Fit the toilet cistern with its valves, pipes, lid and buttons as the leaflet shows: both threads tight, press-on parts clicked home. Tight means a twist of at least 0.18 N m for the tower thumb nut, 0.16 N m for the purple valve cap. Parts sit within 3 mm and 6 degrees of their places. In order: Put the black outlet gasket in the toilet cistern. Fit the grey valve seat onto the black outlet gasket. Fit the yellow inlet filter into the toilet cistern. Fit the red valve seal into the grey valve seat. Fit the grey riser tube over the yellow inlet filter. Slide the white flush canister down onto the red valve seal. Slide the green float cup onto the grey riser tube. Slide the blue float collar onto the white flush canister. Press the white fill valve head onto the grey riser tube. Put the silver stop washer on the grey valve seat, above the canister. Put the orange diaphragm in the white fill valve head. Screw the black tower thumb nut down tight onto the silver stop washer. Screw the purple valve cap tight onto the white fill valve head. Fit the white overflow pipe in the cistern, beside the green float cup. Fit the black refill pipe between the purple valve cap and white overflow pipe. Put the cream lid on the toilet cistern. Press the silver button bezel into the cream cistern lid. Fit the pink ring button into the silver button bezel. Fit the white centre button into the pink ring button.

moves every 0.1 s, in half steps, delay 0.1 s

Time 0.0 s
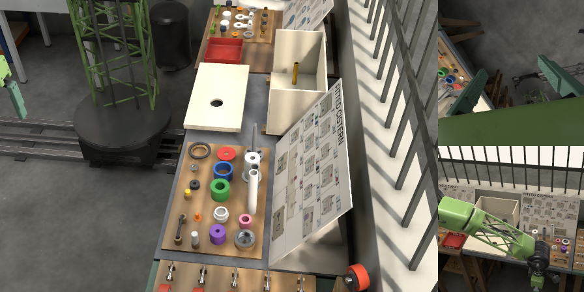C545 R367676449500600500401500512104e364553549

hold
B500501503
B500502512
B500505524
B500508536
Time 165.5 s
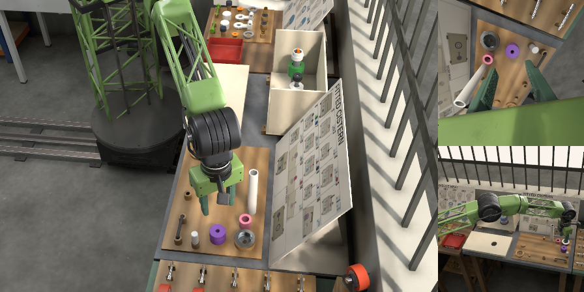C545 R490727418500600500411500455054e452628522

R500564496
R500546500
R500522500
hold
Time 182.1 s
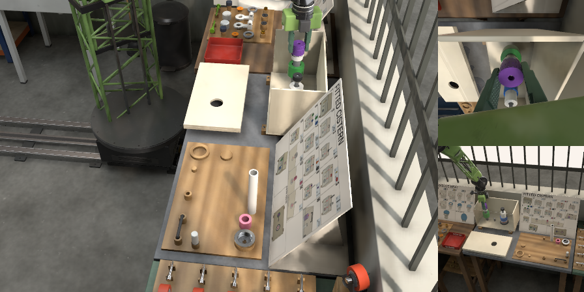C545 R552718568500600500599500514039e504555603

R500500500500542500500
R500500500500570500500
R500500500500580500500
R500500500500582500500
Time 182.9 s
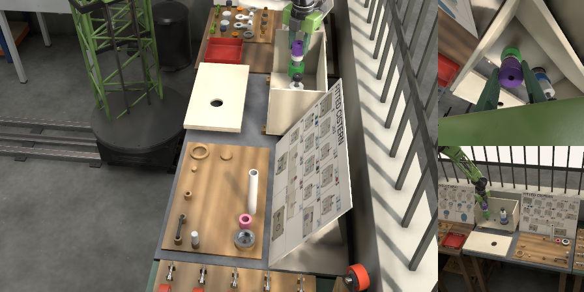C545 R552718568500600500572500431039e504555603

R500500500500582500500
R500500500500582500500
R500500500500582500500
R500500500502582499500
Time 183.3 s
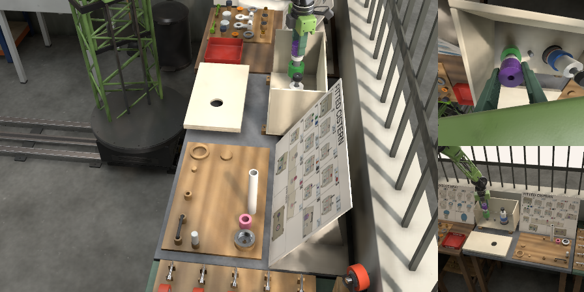C545 R552718568500600500518500402039e504555603

R500500500502582499500
R500500500500582500500
R500500500500582500500
R500500500502582499500
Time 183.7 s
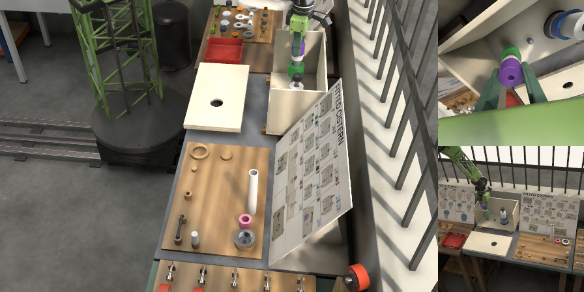C545 R552718568500600500458500409039e504555603

R500500500502582499500
R500498500500582500500
R500498500500584500500
R500498500502582499500
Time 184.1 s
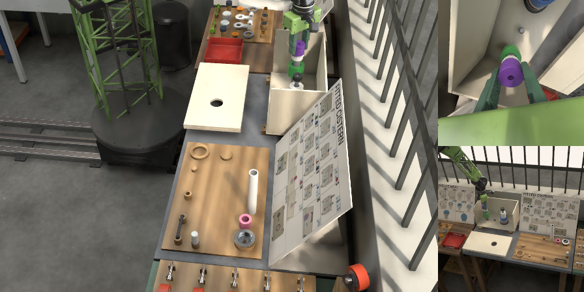C545 R552718568500600500413500451039e504555603

R500498500500582500500
R500498500500582500500
R500498500499582498500
R499498498500582500500
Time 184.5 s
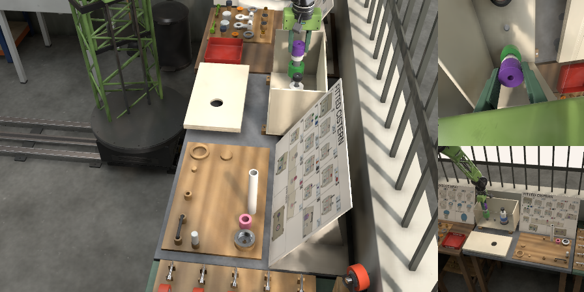C545 R552718568500600500401500511039e504555603

R500498500500582500500
R500498500499582498500
R500498500500582500500
R499498498500582500500
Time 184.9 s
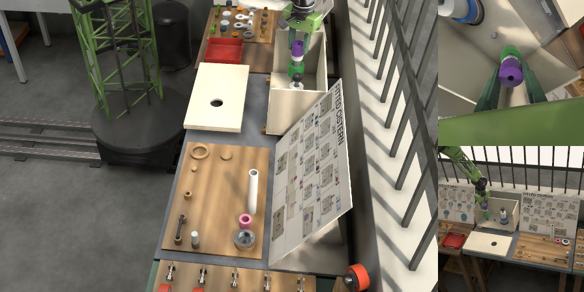C545 R552718568500600500426500567039e504555603

R500498500499582498500
R500498500500582500500
R500498500500582500500
R499498498500582500500
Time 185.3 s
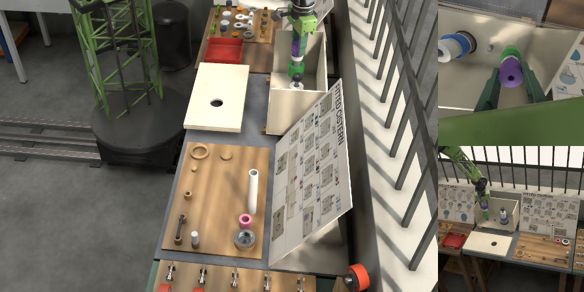C545 R552718568500600500478500598039e504556603

R500498500500582500500
R500498500500566500500
R500498500500534500500
hold
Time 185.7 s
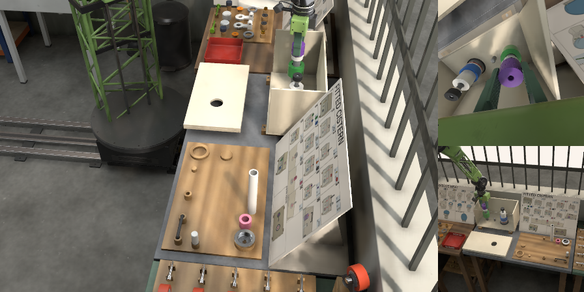C545 R552718568500600500535500594039e504556603

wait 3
R500496500
hold
hold
R500496500500500500510
hold
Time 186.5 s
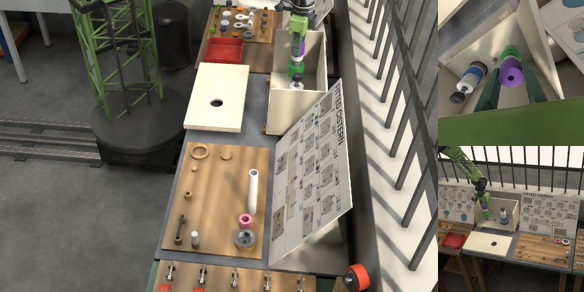C545 R552718568500600500538500592039e504556603

hold
hold
R500500500500484500500
R500500500500452500500
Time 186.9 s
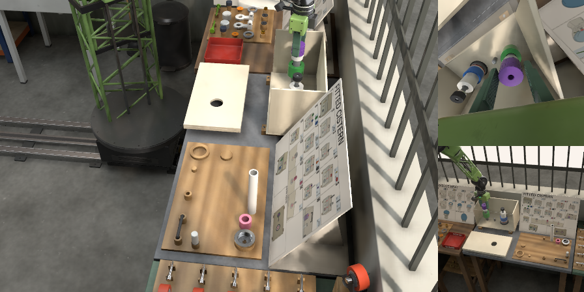C545 R552717568500600500538500592049e504555603

R500500500500428500500
R500500500500420500500
R500500500500418500500
R500500500500418500500
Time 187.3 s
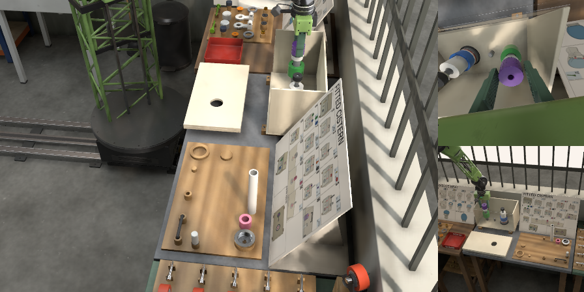C545 R552717568500600500493500600049e504555603

R500500500500418500500
R500500500500418500500
R500500500500418500500
R500500500500418500500
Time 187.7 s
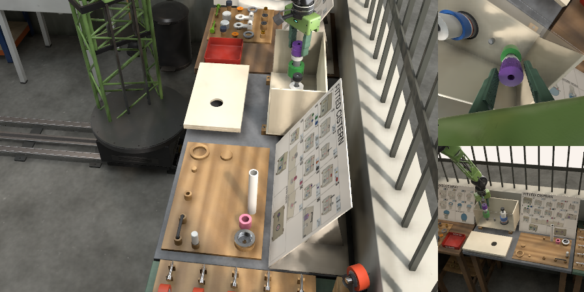C545 R552717568500600500436500577049e504555603

R500500500500418500500
R500500500500418500500
R500500500500418500500
R500500500500418500500
